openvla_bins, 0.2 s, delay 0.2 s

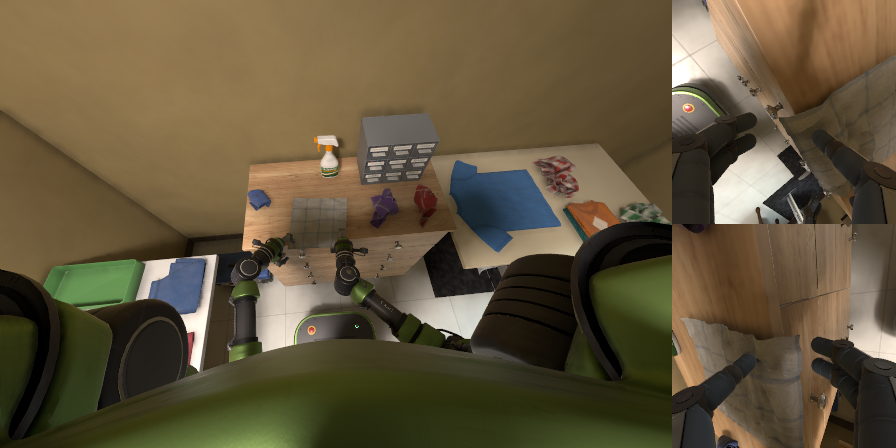R 24 79 898, -3 -10 100, 4 99 10, 54, tips 0 -36 145, 12 35 146, -12 35 146. L -191 100 882, 20 9 98, 44 -90 -1, 54, tips 0 36 146, 12 -35 147, -12 -35 147. Base. Camera 1015, 0 -46 -89

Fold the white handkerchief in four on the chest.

129 133 132 146 128 128 109 128 128 128 128 128 128 128 128 128 129 128 129 142 131 118 109 128 128 128 128 128 128 128 128 128 128 128 128
